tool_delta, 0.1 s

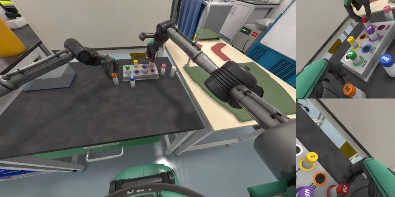R 28 337 596, 2 100 2, -38 -1 92, 17, tips 15 28 124, 24 60 125, 7 61 125, -10 43 56, -22 42 51. L -188 354 453, 3 100 9, -30 9 -95, 37, tips 15 -20 124, 24 -73 126, 6 -73 125, -10 -40 66, -22 -39 59. Base. Head -8 42. Camera 1250, 2 78 62, 100 -2 0

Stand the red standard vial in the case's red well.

R500499505500500500486t501512497i499495498m500493497r500500500l501500500 L500500500500500500501t500500500i500500500m500501500r500500500l500500500
